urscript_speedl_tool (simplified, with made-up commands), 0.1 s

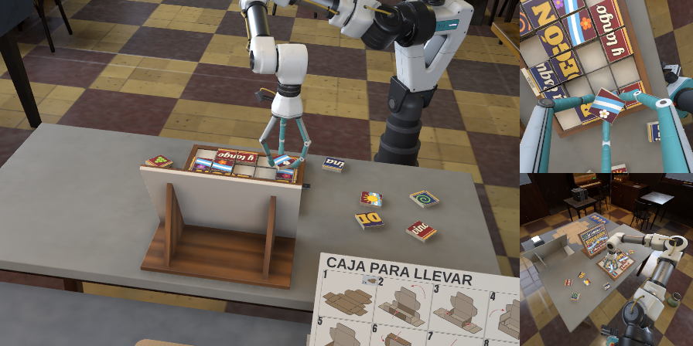R 115 875 1426, 0 100 0, 85 0 52, 56, tips 0 -31 198, 31 18 199, -31 18 199. Base. Camera 936, 3 54 84, 100 -6 0

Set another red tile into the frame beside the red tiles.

speedl(in_tool([0.043, -0.082, 0.043, -0.02, 0.01, 1.37]), a=5)
rq_move(195)
set_thumb([0.000, -0.013, 0.001])
set_index([0.000, 0.000, 0.000])
set_middle([0.000, 0.000, 0.000])
set_base([0.000, 0.000, 0.00])
